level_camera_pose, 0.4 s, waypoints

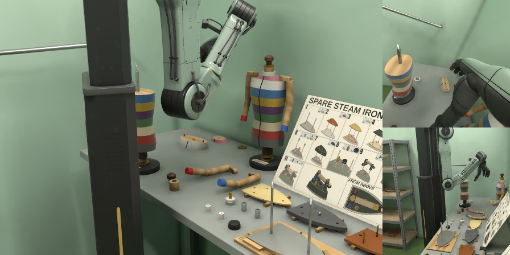R 32 278 1601, -30 95 1, -23 -8 97, 115, tips 20 -33 136, 27 145 136, 5 145 137, -16 146 132. Base. Camera 598, -1 27 96, 100 2 0
R508570650470595501477492597115t500500500i500500500m500500500r500500500 B500500500

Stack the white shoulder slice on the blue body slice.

R488573663472596496456491589115i500501500
